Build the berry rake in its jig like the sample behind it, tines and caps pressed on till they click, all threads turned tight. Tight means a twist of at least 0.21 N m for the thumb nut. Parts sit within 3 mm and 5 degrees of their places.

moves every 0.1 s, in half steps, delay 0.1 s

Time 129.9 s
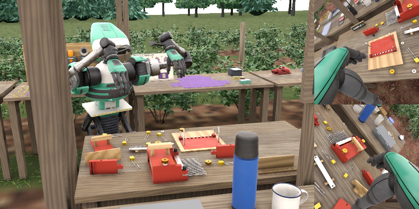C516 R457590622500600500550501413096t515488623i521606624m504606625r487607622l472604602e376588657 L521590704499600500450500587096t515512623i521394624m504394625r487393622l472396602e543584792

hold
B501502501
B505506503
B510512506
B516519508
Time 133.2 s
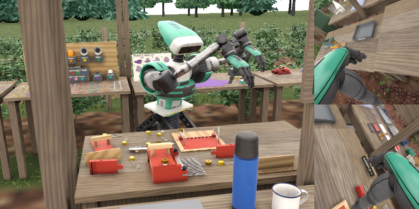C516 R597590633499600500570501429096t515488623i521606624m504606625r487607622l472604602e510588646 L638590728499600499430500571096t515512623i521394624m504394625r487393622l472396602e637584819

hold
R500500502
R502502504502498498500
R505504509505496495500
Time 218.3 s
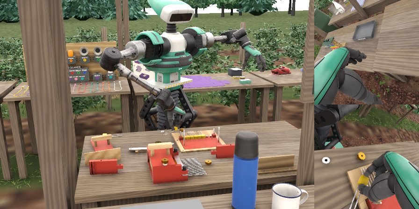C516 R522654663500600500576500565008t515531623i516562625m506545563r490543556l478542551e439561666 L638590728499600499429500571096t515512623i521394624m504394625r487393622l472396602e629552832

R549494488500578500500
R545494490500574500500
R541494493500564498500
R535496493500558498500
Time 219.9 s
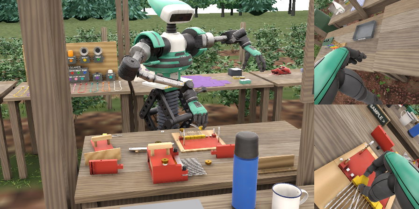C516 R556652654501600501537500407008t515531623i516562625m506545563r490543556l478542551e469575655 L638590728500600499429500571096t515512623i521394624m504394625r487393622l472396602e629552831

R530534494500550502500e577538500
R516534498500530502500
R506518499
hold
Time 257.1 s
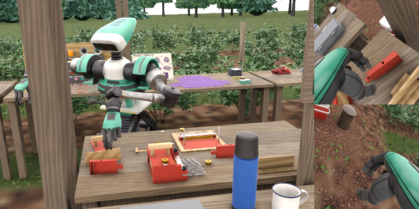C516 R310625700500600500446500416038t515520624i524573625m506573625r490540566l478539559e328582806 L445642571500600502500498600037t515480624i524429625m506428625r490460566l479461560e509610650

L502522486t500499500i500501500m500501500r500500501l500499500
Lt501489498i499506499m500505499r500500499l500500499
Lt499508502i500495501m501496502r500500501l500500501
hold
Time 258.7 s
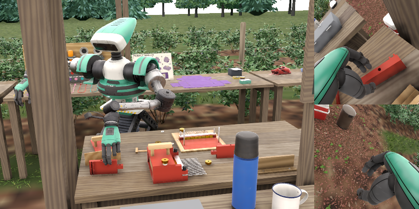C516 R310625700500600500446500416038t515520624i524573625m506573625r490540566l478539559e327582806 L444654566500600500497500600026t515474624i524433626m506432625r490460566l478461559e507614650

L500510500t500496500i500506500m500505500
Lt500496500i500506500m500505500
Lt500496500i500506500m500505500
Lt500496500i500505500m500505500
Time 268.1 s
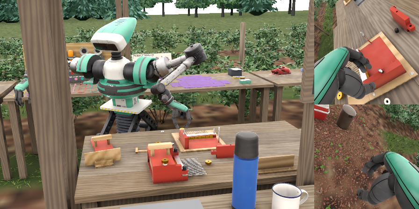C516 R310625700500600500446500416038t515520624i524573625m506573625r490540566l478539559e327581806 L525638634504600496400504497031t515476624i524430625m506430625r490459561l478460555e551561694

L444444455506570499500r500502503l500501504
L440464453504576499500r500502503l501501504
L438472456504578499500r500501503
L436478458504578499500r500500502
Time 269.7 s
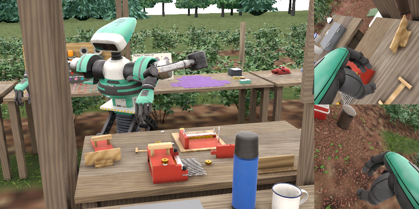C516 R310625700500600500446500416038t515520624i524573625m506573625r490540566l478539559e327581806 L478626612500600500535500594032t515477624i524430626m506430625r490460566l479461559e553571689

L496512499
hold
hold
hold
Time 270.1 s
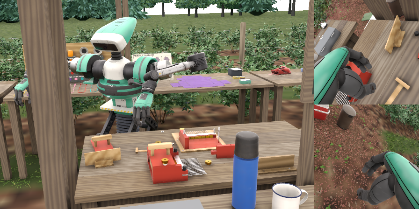C516 R310625700500600500446500416038t515520624i524573625m506573625r490540566l478539559e327581806 L478627612500600500538500592032t515477624i524430626m506430625r490460566l479461559e553572689

R500498500 L500498500
R502488500498500500500e502486504 L500486500e500490502
R502468502e502464504 L500468502e502480502
R502450502e502448504 L502450502498500500500e504470501
R500442502e500444502 L500444502e506470499
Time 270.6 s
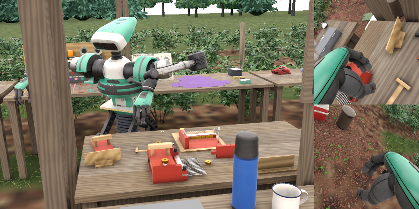C516 R310621700500600499446499416038t515520624i524573625m506573625r490540566l478539559e328576807 L478623612500600500538500592032t515477624i524430626m506430625r490460566l479461559e553568690

R500452502e500450500 L500452502e503474496
R500462500e498456500 L500460498e503476494
R498470498e498458498 L500470498502500500500e503476494
R498482498e498464498 L498482498e501480494
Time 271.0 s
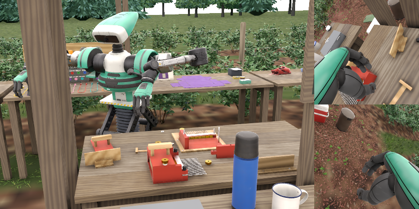C516 R310612701500600499446499416038t515520624i524573625m506573625r490540566l478539559e328566807 L478613612500600499538501592032t515477624i524430626m506430625r490460566l479461559e554563689

R500496498e500478498 L500498500
L500504500
hold
hold
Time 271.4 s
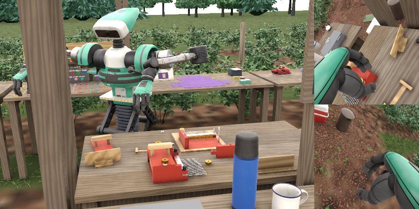C516 R310611700500600500446500416038t515520624i524573625m506573625r490540566l478539559e328564806 L478613612500600500538500592032t515477624i524430626m506430625r490460566l479461559e554562688

hold
hold
B499504504
B498509512
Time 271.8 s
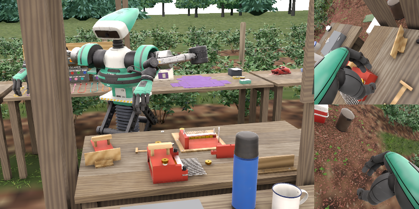C516 R310610700500600499446499416038t515520624i524573625m506573625r490540566l478539559e328564806 L478612612500600500538500593032t515477624i524430626m506430625r490460566l479461559e555562688

B496516521
B494522529
B492529536
R506496501 B490534543
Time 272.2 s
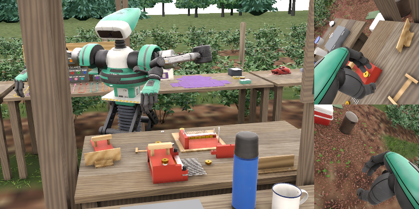C516 R320611690501600499452500412038t515520624i524573625m506573625r490540566l478539559e333564796 L493612612500600500532500595032t515477624i524430626m506430625r490460566l479461559e567562695

B489539550
B487543556
B486548561
B485551565
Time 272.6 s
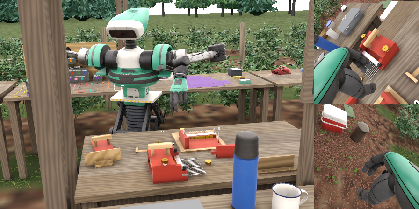C516 R346611671501600499465500407038t515520624i524573625m506573625r490540566l478539559e345563776 L529613618500600500518500598032t515477624i524430626m506430625r490460566l479461559e592562711

B484553569
B483554571
B482556572
B483556572
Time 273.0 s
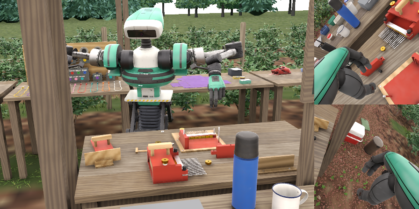C516 R386610650500600500483500401038t515520624i524573625m506573625r490540566l478539559e365564753 L575613633500600500499500600032t515477624i524430626m506430625r490460566l479461559e620562737

B483556572
B483554571
B484552568
B485549564
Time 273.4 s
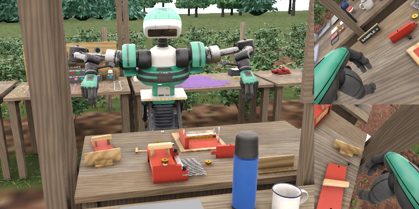C516 R436610637500600500505500400038t515520624i524573625m506573625r490540566l478539559e389564734 L625613662500600500477500597032t515477624i524430626m506430625r490460566l479461559e642562769

R496500502500500500500 B486546559
B487542554
B490537548
B492531541
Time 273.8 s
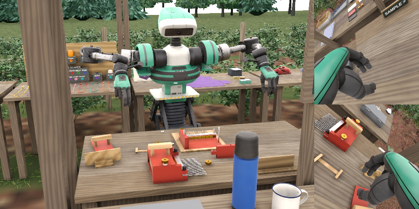C516 R468610635500600500519500402038t515520624i524573625m506573625r490540566l478539559e410564723 L651613685500600500464500593032t515477624i524430626m506430625r490460566l479461559e655562796

B493526533
B494520525
B497514517
B499507509
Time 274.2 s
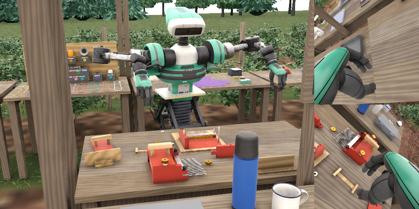C516 R489610635500600500527500404038t515520624i524573625m506573625r490540566l478539559e421564718 L666613702500600500456500590032t515477624i524430626m506430625r490460566l479461559e660562810

hold
hold
hold
hold
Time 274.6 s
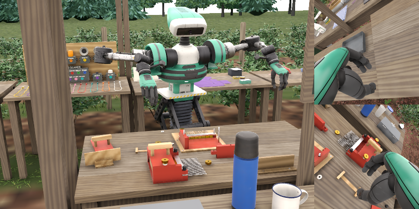C516 R490611635500600500528500404038t515520624i524573625m506573625r490540566l478539559e422564718 L667612703500600500455500589032t515477624i524430626m506430625r490460566l479461559e660562811

hold
hold
hold
hold
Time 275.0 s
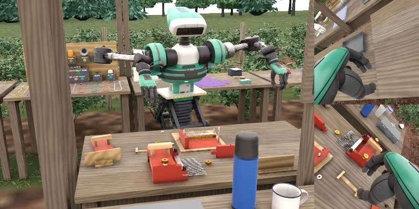C516 R491610635500600500528500404038t515520624i524573625m506573625r490540566l478539559e422564718 L668613703500600500455500589032t515477624i524430626m506430625r490460566l479461559e660562811

hold
hold
R527508489500502500500 L498502502
R555520475500504500500t500506499i499497499m500497499 L497510504
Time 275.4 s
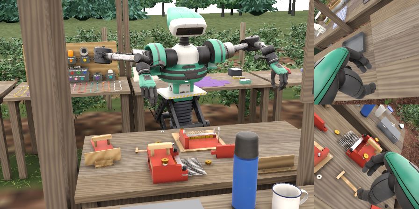C516 R490610635500600500528500404038t515520624i524573625m506573625r490540566l478539559e423565716 L667612703500600500455500589032t515477624i524430626m506430625r490460566l479461559e660562811

R586536461500506500500t500502500i500498500m500498500 L495536507
R603542451500508500500t500505500i499497500m500497500 L493560507
R618546445500508500500t500499501i500500501m500500501 L493566505
R626546444500508500500e619598406 L497554504
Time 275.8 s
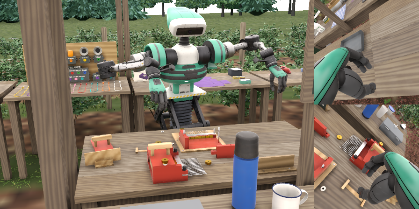C516 R508618627501600500524500403032t515524624i523571625m506570625r490540566l478539559e437592696 L666621704500600500455500589032t515477624i524430626m506430625r490460566l479461559e660561812

R628546445498508500500m500501500 L500532502
R626546446498508500500
R626548446498506500500
R624548444498506500500
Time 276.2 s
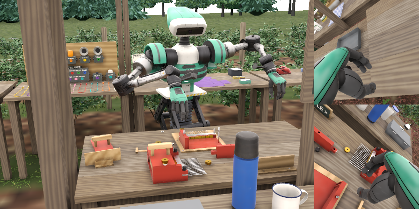C516 R533627616500600501519501402034t515523625i524571626m506571625r490540566l478539559e462603682 L666626705500600500455500589032t515477624i524430626m506430625r490460566l479461559e660562811

R624550444498508500500
R622554444498508500500
R620560446498508500500
R610566450498508500500
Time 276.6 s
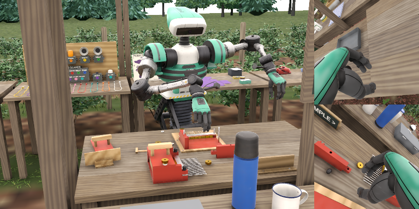C516 R557638604500600501514501401034t515523625i524571626m506571625r490540566l478539559e488605677 L666626705500600500455500589032t515477624i524430626m506430625r490460566l479461559e660562811

R584568463
R551562475
R521540487496502499500
R505516493
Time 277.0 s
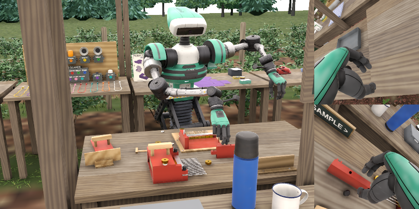C516 R572650598500600501511501401034t515523625i524571626m506571625r490540566l479539559e505604678 L666626705500600500455500589032t515477624i524430626m506430625r490460566l479461559e660562811

hold
hold
hold
R498510496t500506500i500493500m500495500
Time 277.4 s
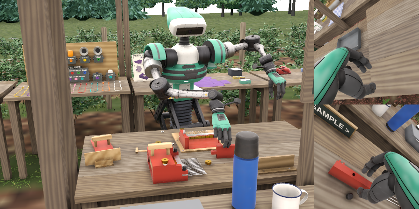C516 R572651597500600500511500401034t515523625i524571626m506571625r490540566l478539559e505605678 L666626705500600500455500589032t515477624i524430626m506430625r490460566l479461559e660562811

R498518496
R498522496t500506500i500493500m500495500
R500516498t500505500i500493500m500495500
R500510500t500505500i500493500m500495500
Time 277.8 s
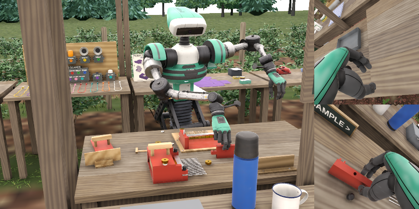C516 R572655597500600500511500401020t515529625i524563626m506565625r490540566l478539559e505605678 L666626705500600500455500589032t515477624i524430626m506430625r490460566l479461559e660562811

Rt500505500i500493500m500495500
Rt500505500i500497499m500495500
Rt500500499m500495500
Rt500507498i499493498m500498499
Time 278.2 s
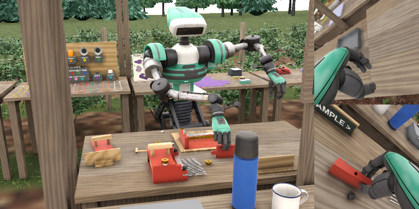C516 R572655597500600500511500401014t515531625i524560626m506560626r490540566l478539559e505606678 L666626705500600500455500589032t515477624i524430626m506430625r490460566l479461559e660562811

Rt501517495i498489497m500495497r500500498l500500498
Rt503527490i497486495m499492495r500500497l501500497
Rt504527489i497485494m499490495
Rt504527489i497484494m499489495r500500497l501501497
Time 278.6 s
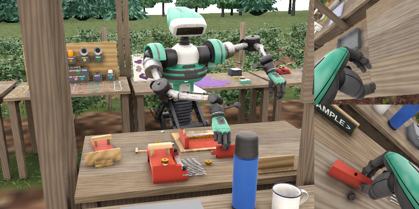C516 R572655597500600500511500401011t514534624i524558626m506560625r490540563l479539557e505606678 L666626705500600500455500589032t515477624i524430626m506430625r490460566l479461559e660562811

Rr500500497
Rl500500498
R500486500r500500497l500500498
R500460500500502500500
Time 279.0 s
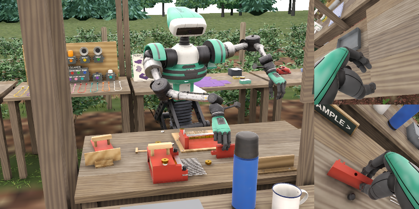C516 R572655597500600500511500401010t514534624i524558626m506560625r490540560l479540554e505606678 L666626705500600500455500589032t515477624i524430626m506430625r490460566l479461559e660562811

R500432514500514500500r500501497l500501498e490480487
R499414538500536500500
R498420561500558502500
R499432571500570502500t505526490r499501499l500501498
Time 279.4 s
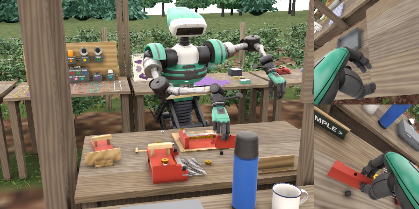C516 R572639605500600499483499401010t514534624i524558626m506560625r490541558l479541552e504602677 L666626705500600500455500589032t515477624i524430626m506430625r490460566l479461559e660562811

R500452577500574502500
R500462577500576502500
R499472571500570502500r500501499
R501480556500556502500e533476504
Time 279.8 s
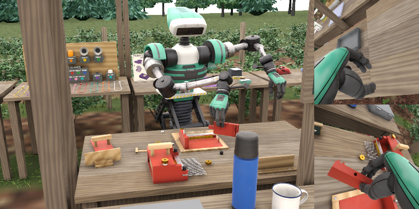C516 R572632618500600499443499418010t514533624i524558626m506560625r490542557l478542551e513602679 L666626705500600500455500589032t515477624i524430626m506430625r490460566l479461559e660562811

R504486546500542500500e510438481
R501488538500538500500e496406470
R496488545502544502500e503388475
R495484555502556502500e521382491
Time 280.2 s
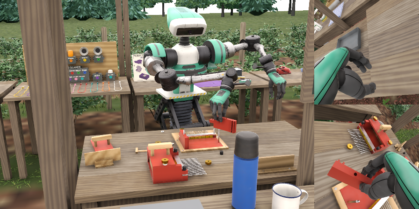C516 R573630628499600499420498441010t514533624i524558626m506559625r490542556l478542551e514587675 L666626705500600500455500589032t515477624i524430626m506430625r490460566l479461559e660562811

R494482565502566500500e533388504
R495484571500572500500e538408515
R496496567500568500500e537440517
R498516549502552502500e528474517
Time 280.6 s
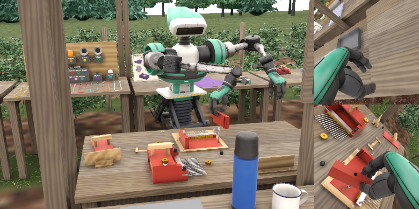C516 R572628640499600498403498478010t514533624i524558626m506559625r490542556l478542551e520569677 L666626705500600500455500589032t515477624i524430626m506430625r490460566l479461559e660562811

R498526529502532500500e519494508
R498520512502514500500
hold
hold
